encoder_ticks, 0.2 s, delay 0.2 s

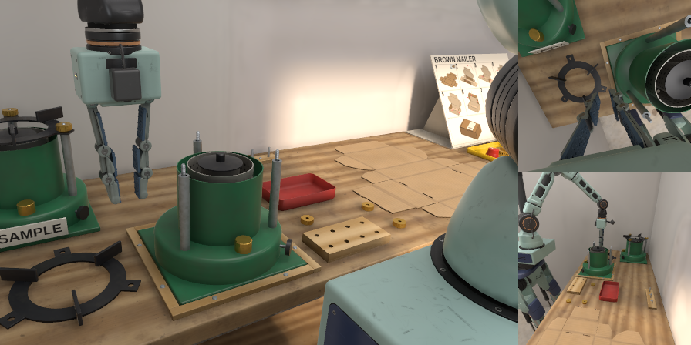R joints -44 27 -15 106 9 49 24, 428 249 152, -1 -1 -100, 1 -100 1, 24. Torso joints 407. Base. Camera -112 361 398, 79 -48 -39, -50 -87 5
1546,2354,1877,3251,2148,2609,2323,24,407,0,0,2048

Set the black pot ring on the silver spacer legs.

1487,2444,1907,3248,2168,2516,2394,24,407,0,0,2048
